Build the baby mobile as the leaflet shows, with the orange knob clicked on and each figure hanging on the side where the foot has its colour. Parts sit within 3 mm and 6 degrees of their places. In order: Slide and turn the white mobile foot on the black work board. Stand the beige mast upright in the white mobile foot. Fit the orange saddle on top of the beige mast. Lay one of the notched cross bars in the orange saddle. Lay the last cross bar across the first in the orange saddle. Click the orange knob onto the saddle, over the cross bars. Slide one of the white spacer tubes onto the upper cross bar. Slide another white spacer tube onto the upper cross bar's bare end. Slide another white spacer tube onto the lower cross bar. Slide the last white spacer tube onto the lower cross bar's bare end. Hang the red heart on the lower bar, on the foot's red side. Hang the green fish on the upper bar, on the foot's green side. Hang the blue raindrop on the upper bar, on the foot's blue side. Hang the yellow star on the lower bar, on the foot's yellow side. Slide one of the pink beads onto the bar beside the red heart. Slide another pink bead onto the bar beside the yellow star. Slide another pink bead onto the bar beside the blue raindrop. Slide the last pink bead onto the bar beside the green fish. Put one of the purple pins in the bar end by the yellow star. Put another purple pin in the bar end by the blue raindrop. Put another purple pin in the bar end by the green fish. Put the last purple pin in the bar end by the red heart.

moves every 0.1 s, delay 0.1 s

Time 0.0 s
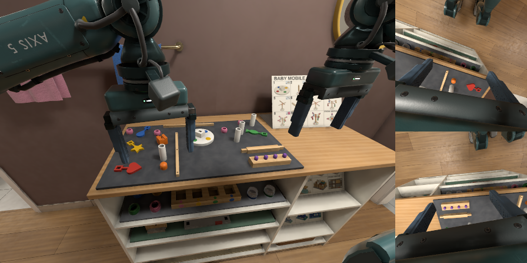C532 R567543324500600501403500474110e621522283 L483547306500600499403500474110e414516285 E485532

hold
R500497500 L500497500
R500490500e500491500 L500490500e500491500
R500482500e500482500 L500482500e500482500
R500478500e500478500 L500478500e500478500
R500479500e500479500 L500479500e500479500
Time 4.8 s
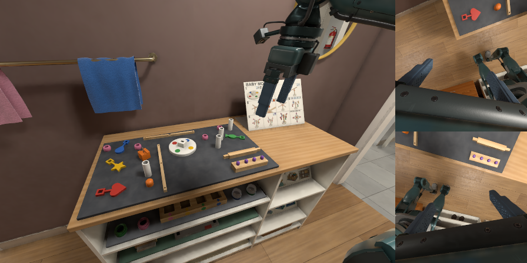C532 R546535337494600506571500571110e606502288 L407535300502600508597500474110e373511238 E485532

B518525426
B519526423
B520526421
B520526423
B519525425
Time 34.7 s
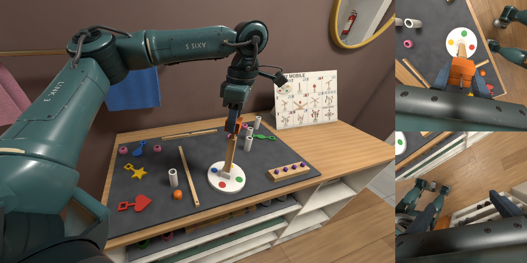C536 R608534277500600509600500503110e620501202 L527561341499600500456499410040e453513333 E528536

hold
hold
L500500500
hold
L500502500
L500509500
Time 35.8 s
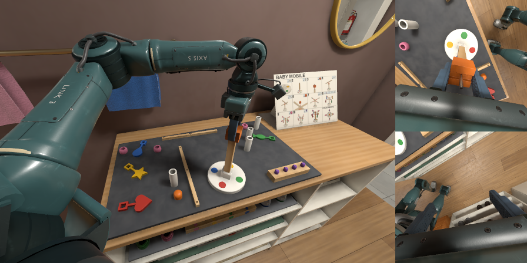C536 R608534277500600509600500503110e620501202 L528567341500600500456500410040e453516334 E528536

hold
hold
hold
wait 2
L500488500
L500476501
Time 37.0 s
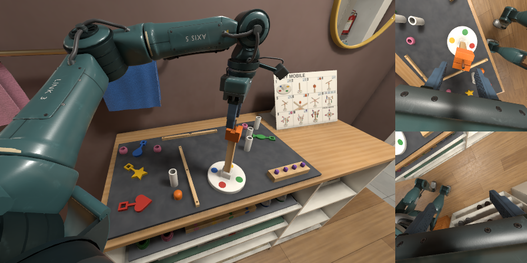C536 R608534277500600509600500503110e620501202 L526556342499600500458500409057e452511332 E528536

L463499529502483505472e481498498
L460503536502480506500e481500498
L461508539501479505500e484505500
L465516541500480503500
L471523542500482502500
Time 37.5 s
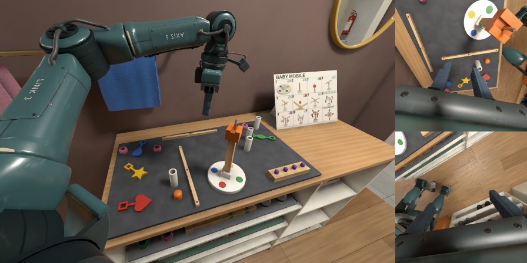C536 R608533277500600509600500503110e620501202 L506556360489599500492500400038e442512332 E528536

L476530542500485500500
L480535540501489498500
L483539537502491497500
L484542536502493497500
L484544534502496497500
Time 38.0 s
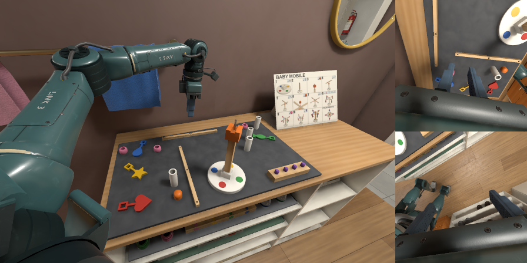C536 R608533277500600509600500503110e620501202 L494570380490600497517499402029e440522335 E528536

L484545532501497496500
L483543530502498496500
L483541527502500496500
L486531520
L489522514501501498500
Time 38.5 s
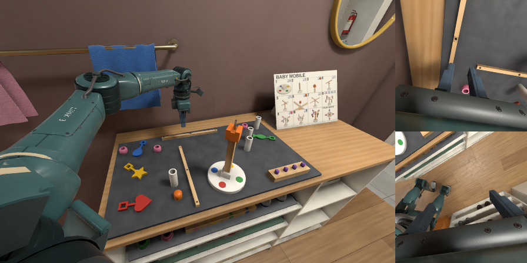C536 R608533277500600509600500503110e620501202 L484596399498600499525500403029e443535337 E528536

L495511508
hold
hold
hold
L502510500
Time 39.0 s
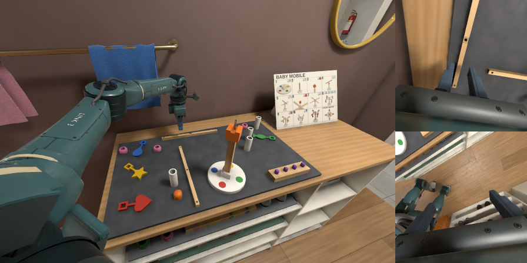C536 R608533277500600509600500503110e620501202 L481602403500600500524500403029e444539338 E528536

L503520501
L503525501
L502525500500499499500
L501522500
L500517500500500500500
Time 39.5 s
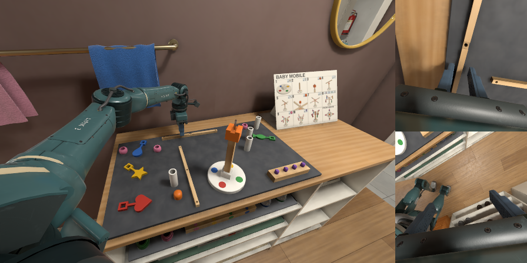C536 R608533277500600509600500503110e620501202 L482612403500600500525500403029e447544338 E528536

L500510500
hold
L500500500
hold
L500500500500500500471
hold
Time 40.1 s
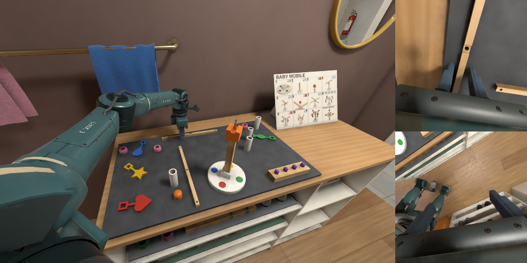C536 R608533277500600509600500503110e620501202 L482617403500600500525500403029e448546338 E528536

hold
hold
hold
hold
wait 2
L501488499
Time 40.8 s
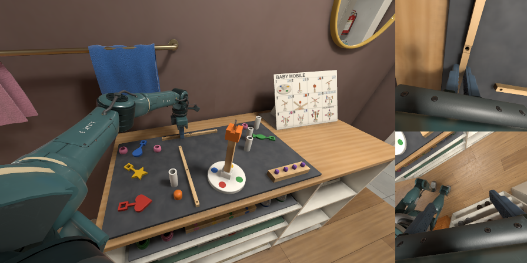C536 R608533277500600509600500503110e620501202 L482617403501600500525500403011e448546338 E528536

L502476497
Re500499500 L506470490500498499500e485478499
L511469483500496498500
L516463476501494497500
L520458470501493496500
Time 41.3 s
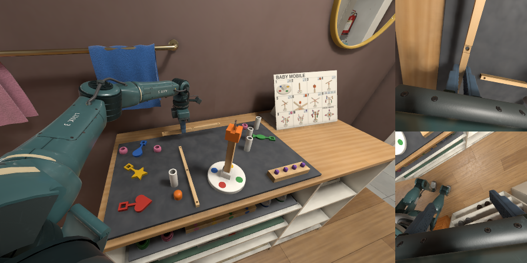C536 R608534277500600509600500503110e620501202 L486603398502600500529500404011e442538338 E528536

L522455467501493496500
L522456467500492497500
L523457467500492498500
L523457466500491498500
L523457465500490499500e502477495
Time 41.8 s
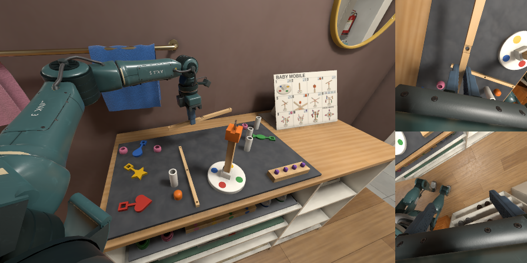C536 R608534277500600508600500503110e620501202 L497579379507600503543500410011e432526334 E528536

L524458465500490499500e506476495
L525459464500489500500e510476495
L525461463499488501500
L526464462498487501500
L528468460498485501500
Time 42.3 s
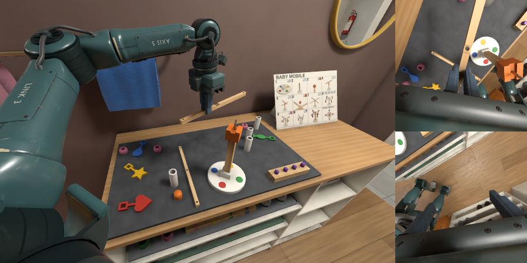C536 R608534277500600509600500503110e620501202 L510556359506600504561500421011e436514331 E528536

L527475459498483502500
L528482457497482502500
L526493458497482502500e524483493
L524503461497483502500
L518509470498486501500
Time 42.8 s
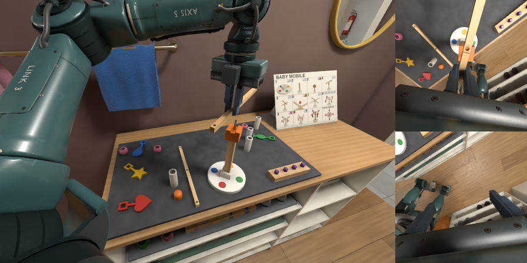C536 R608534277500600509600500503110e620501202 L524547338501600502581500442011e449503328 E528536

L513511478499490500500
L506508488500495499500
L502503496
hold
hold
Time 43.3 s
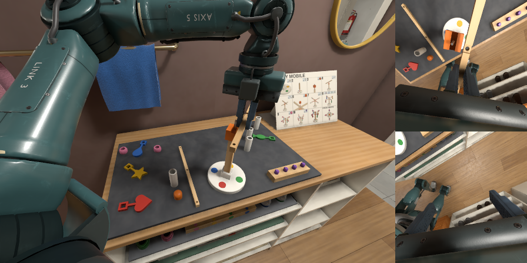C536 R608534277500600509600500503110e620501202 L529551328500600500590500455011e454501327 E528536

L493502503500499500500
L486504505
L484505505
L488506504
L493508502
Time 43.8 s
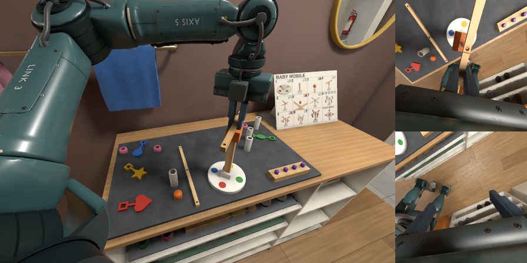C536 R608534277500600509600500503110e620501202 L524553330501600500590500456011e449502328 E528536

L498508501
L500505500
hold
hold
hold
L500507500
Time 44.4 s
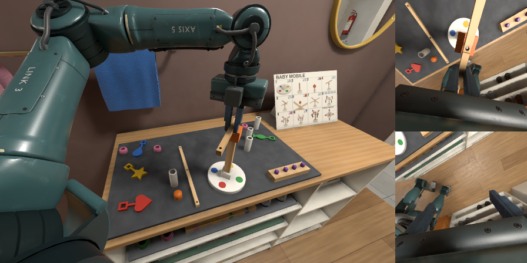C536 R608534277500600509600500503110e620501202 L523555330500600500590500456011e447504329 E528536

L500513500
L500515500
L500514500
L500509500
hold
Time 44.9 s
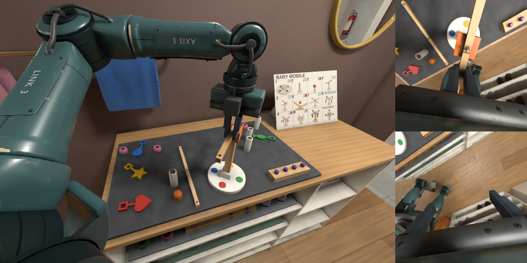C536 R608534277500600509600500503110e620501202 L523562330500600500590500456011e447506330 E528536

hold
L500501500500500500517
hold
hold
hold
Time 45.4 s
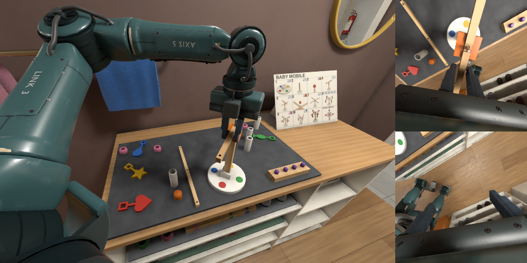C536 R608534277500600509600500503110e620501202 L523562330500600501590500456026e447507330 E528536

hold
hold
hold
hold
L500498500
L500489500
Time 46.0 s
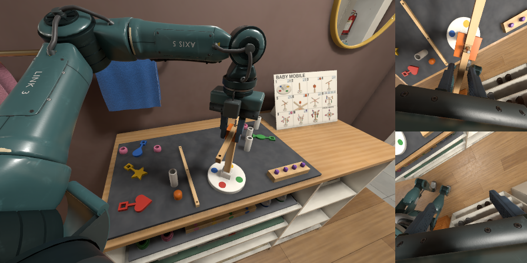C536 R608534277500600509600500503110e620501202 L523562330500600501590500456028e447507330 E528536

L500479500
L499478501500502500500e500489494
L498482503501505500500
L496487505504510498500
L494490508505516496500
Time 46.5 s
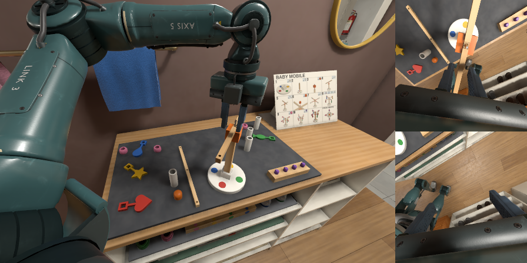C536 R608534277500600509600500503110e620501202 L523553331501600501588500453028e447503328 E528536

L490493510506523495500
L485496512507528494500
L482501512507530493500
L481506512506530492500
L480511512505531491500
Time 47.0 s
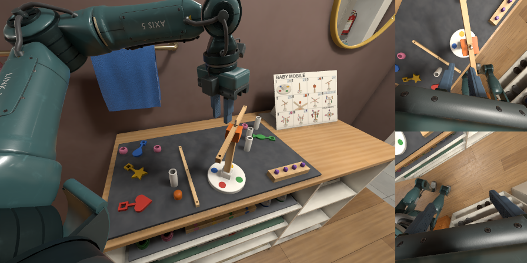C536 R608534277500600509600500503110e620501202 L516550336514598510559500419028e434508328 E528536

L478515512504531491500
L478520513503531491500
L479524513502531490500
L480527513500531491500e472526490
L481529514499531491500e481521492
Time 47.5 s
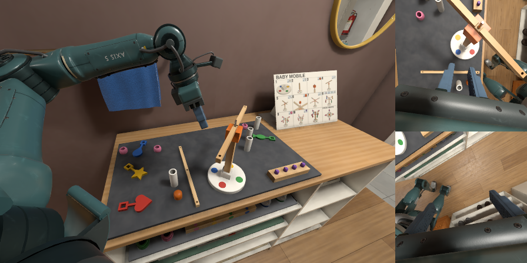C536 R608534277500600509600500503110e620501202 L505559343537593501504500400028e413525325 E528536

L482532515498531491500
L482535516497531492500
L483538517496532492500
L484539517495532492500
L484540518494531493500
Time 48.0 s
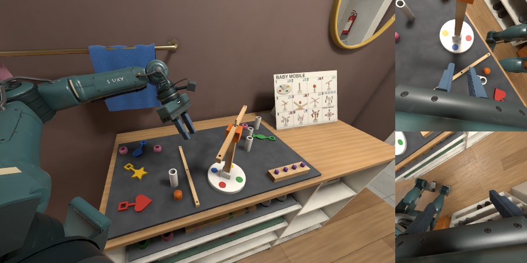C536 R608534277500600509600500503110e620501202 L496575351545586475453499412028e409536325 E528536

L485540519494531494500
L487540519494530495500
L488538519494528497500
L490532516494523498500
L494523512496516499500
